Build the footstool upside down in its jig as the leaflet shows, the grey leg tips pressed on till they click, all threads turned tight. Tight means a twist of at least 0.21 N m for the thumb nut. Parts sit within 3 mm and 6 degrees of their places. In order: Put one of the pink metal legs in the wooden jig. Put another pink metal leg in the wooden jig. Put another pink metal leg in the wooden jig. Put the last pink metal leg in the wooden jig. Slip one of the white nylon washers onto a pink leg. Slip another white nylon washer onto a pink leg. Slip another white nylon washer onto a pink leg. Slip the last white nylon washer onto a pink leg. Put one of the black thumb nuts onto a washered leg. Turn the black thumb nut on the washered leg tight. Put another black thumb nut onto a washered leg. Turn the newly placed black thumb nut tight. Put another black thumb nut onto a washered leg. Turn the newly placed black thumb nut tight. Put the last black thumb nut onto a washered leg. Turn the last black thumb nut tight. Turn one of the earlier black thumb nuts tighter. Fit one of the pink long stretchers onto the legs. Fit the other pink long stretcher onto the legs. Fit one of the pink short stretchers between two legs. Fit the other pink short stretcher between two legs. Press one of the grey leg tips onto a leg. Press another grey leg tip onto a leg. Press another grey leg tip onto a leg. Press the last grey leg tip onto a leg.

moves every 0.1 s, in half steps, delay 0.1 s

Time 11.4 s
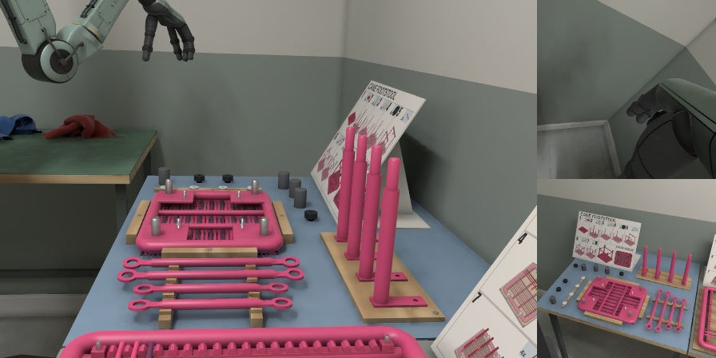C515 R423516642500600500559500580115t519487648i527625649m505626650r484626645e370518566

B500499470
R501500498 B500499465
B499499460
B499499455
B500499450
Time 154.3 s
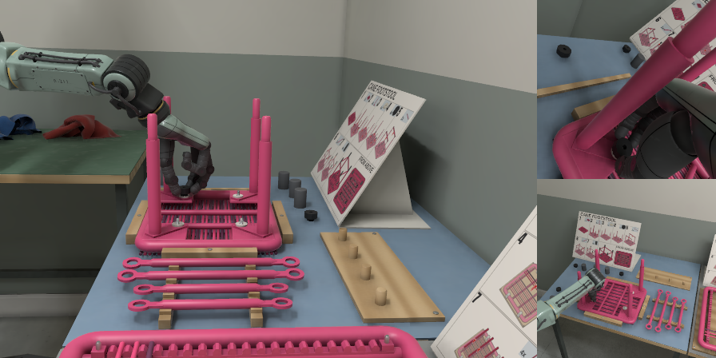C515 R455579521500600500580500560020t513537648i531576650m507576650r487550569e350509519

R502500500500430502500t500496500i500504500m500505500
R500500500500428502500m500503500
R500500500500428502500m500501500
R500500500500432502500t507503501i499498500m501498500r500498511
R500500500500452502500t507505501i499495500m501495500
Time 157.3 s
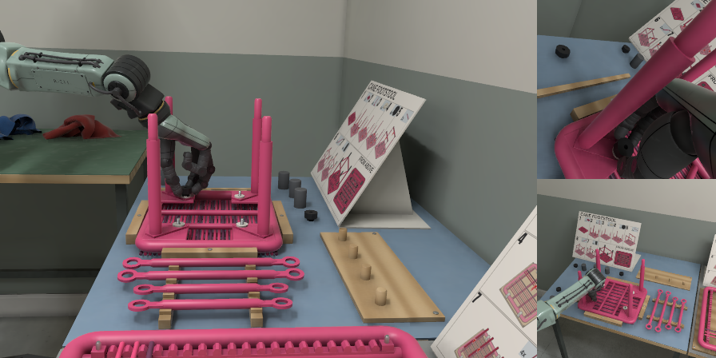C515 R455579521500600500580500560019t511538647i532574649m508577650r487550568e350509519

R502500500500430500500t499497499i500505499m500505499
R500500500500428500500
R500500500500426502500t502496500i500503500m500501499r500499502
R500500500500430502500t510500502i499502501m500498500r500498511
R500500500500452502500t510502502i499500501m500496500
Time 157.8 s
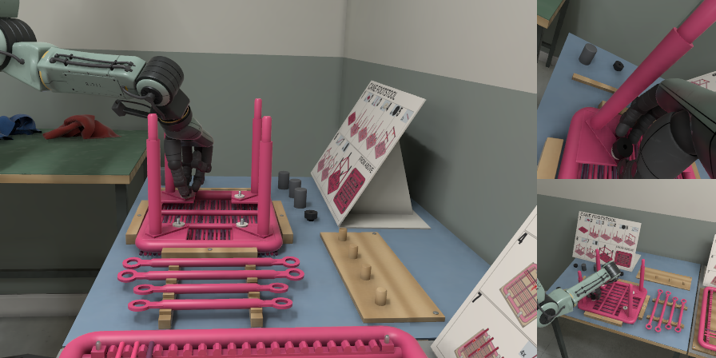C515 R456579520501600499527500596027t511534647i532579649m508581649r487550569e369509514

R500500500500474502500i499498501m500496500
R498498502500486502500t502504500m500496500
R498498502500490502500t500504500i499496500m500496500
R498500500500496502500t500499500i500495500m500496500
R500500500500506502500m500501500
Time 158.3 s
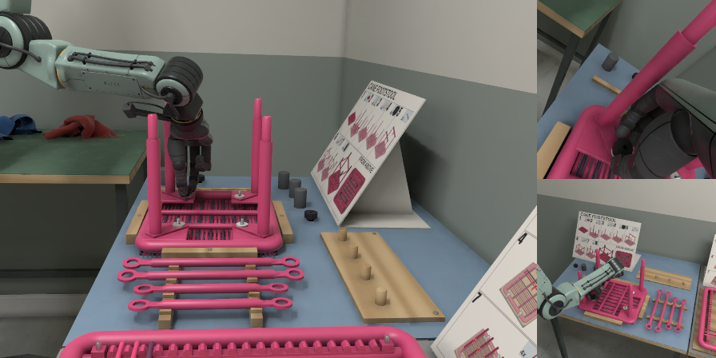C515 R456579520500600499506501600021t519536649i531577650m508576650r487548579e377507512

R498500500500530500500i500499500
R498500500500552500500t502516496i499496498m500494498r500500499
R498500500500562498500t503528491i498489496m499487495r500500497
R500500500500564498500t505539484i497483494m499481492r500500496
R500500500500564498500i497483494
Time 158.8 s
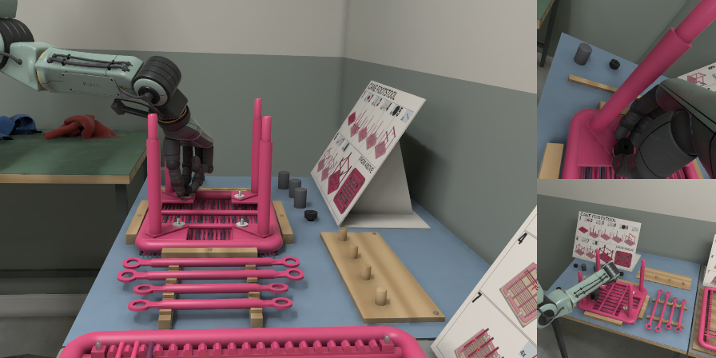C515 R455579520499600500544501590018t516538648i531574649m508576650r487548577e367509514

R502500500500566498500t510537484m499481491r500500497
R504500500500566498500m498480491r500500497
R504498498500560498500t515537485i497487495r500500497
R505498495500538498500i498490496m498478490r500501497
Rt516536485m499477490r500501497
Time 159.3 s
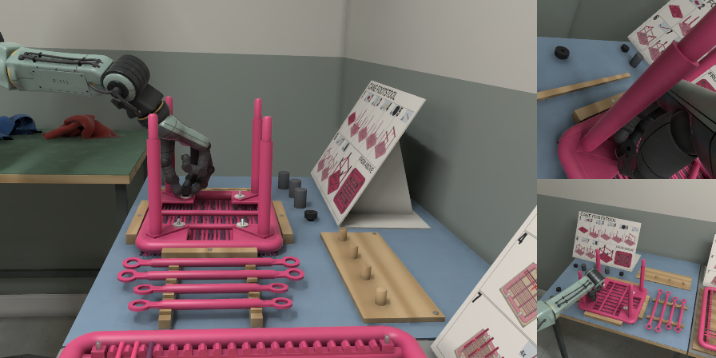C515 R455579521499600501585500552014t511540647i530568648m508578650r487548573e350509519

hold
Rt517536484m499477489r500501497
Rt513528490i498493497m499482493r500501498
Rt504510498i499498499m499494498r500500501
Rt500499500i500501500m499500500
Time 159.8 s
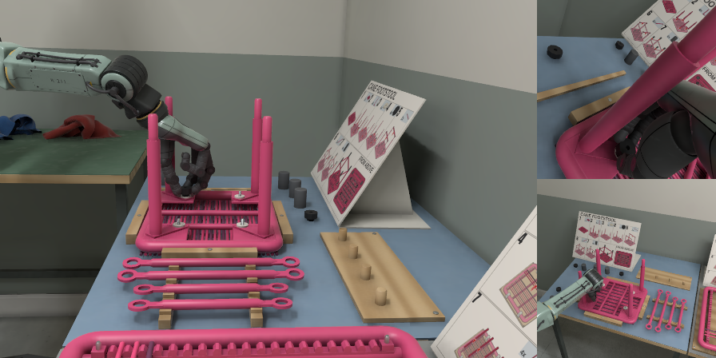C515 R455579521500600501587500550014t512540647i531568648m509578650r487550569e348509520

hold
Rt501500500i500501500m500501500
R502500498498500500500t501500500
Rt500498500i500503500m501504500
Rt503493500i500508501m500506500r500499503
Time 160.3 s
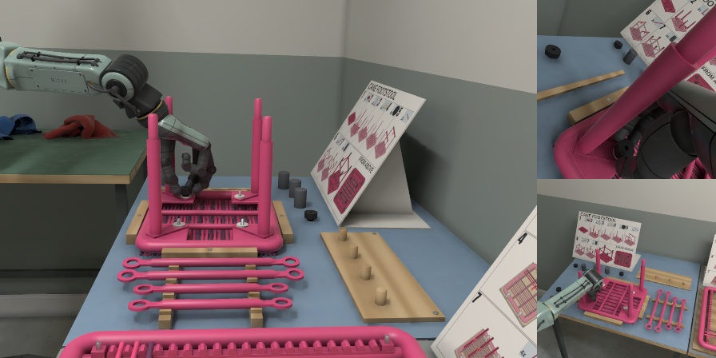C515 R455579521500600500587500549019t512536648i532571649m508580650r487549571e348509520

Rt506491500i500512501r500499506
Rt506494501i499512501m500502500r500499507
Rt504498501i499505501r500500505
Rm500498499r500500503
Rt501501500r500500502
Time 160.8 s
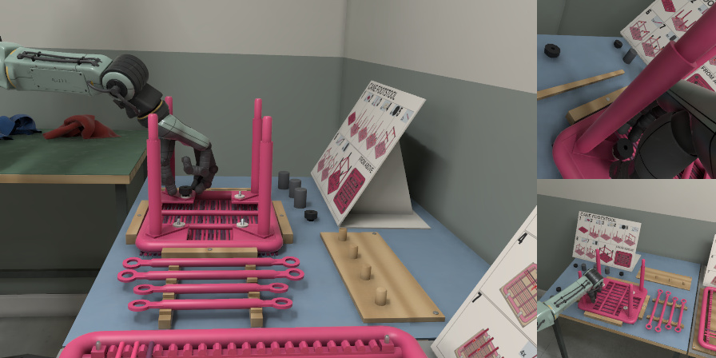C515 R456579520500600500587500549036t518529649i531584650m508584650r487548578e349509519

Rt501501500
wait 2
R500480500t501498500i500502500m500502501
R500458500
R504434501500498500500m500501500
R506416503498496502500
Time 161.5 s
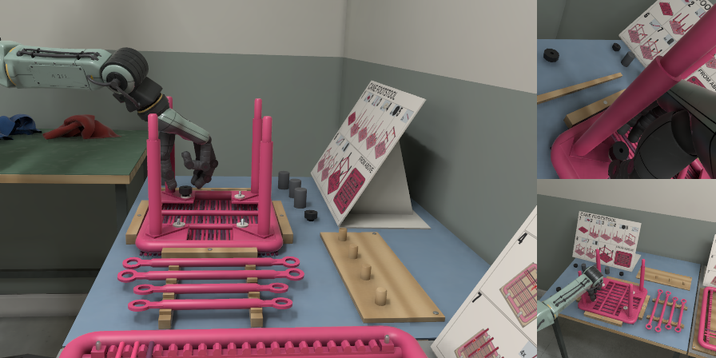C515 R456574520500600500587500549037t519528649i531584650m508584650r487548579e348509520

R511406505498494502500
R513402508498492502500
R518400512498492502500
R520404518498492502500
R524416529498492500500
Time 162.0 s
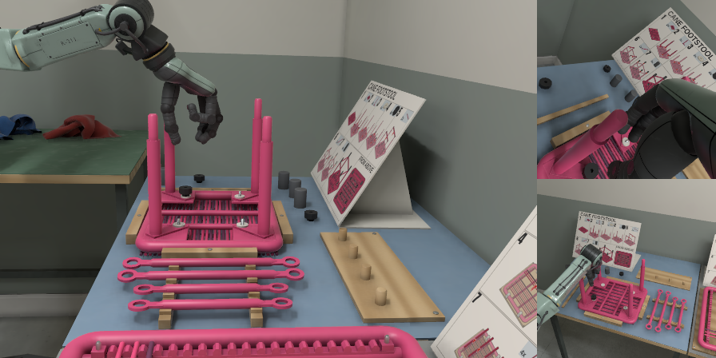C515 R458549522500600498584501554038t520528649i531585650m508584650r487548579e353510518

R528430545498494498500
R526454563496498499500
R522478580496502497500
R509494586493510493500
R498502585491516493500
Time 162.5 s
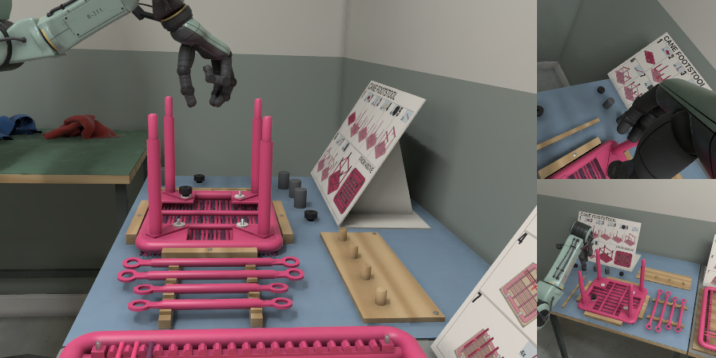C515 R465533537501600494582502557038t520528649i531585650m508584650r487548579e363509518

R490516584493522493500
R490534578493526493500
R489550572493528495500
R491564570493528495500
R492576565494528497500
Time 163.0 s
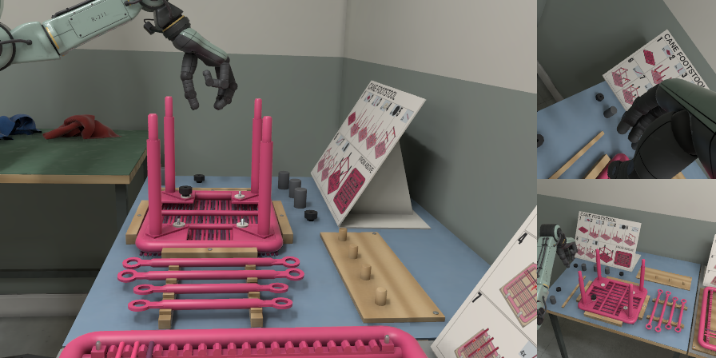C515 R463540558504599485593502537038t520528649i531585650m508584650r487548579e359509520

R493582559494526497500
R494586551496526497500
R492590545496524499500
R489590540496520499500
R483586528496516499500
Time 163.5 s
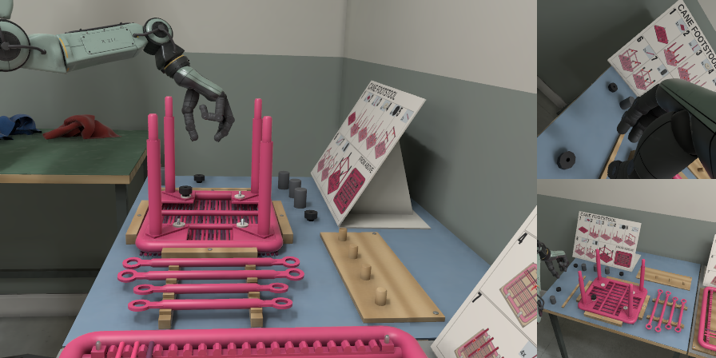C515 R461563573502597478599501512038t520528649i531585650m508584650r487548579e363509525

R482572514498508498500
R480548498498500498500
R483526490500496500500
R491510491500496500500
R498502496
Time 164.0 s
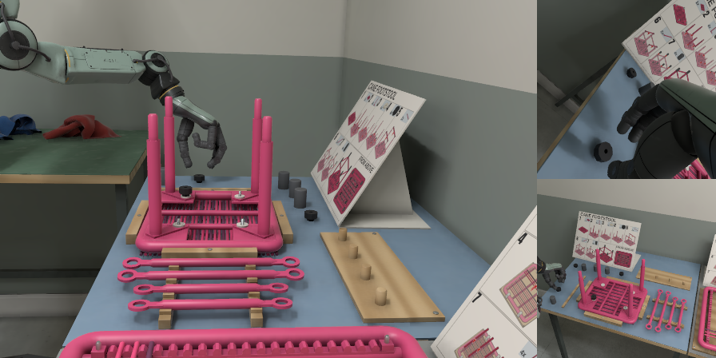C515 R456579576501597474600500506038t520528649i531585650m508584650r487548579e364509526

hold
hold
R499510508
R499520512
R499524510
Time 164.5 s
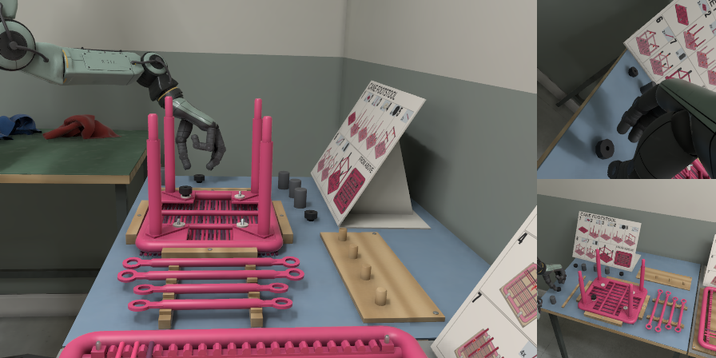C515 R456580577502597474600500507038t520528649i531585650m508584650r487548579e363509526

R499526504
R500524502
R500520500
R500512500502500500500
hold
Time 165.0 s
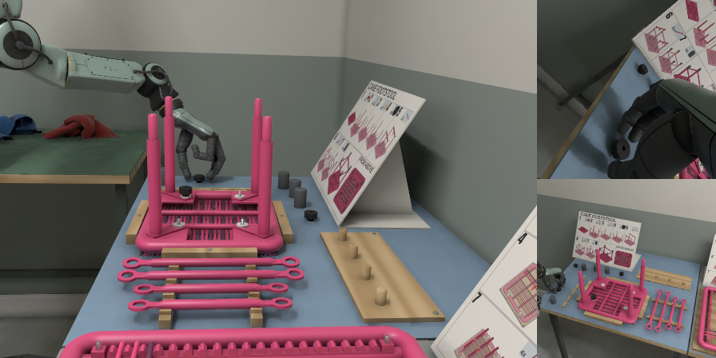C515 R455587578501597474600500507038t520528649i531585650m508584650r487548579e365509528

hold
Rt500503500i500498500m500499500
Rt500506500i500494500m500495500
hold
Rt500505500i500494500m500495500
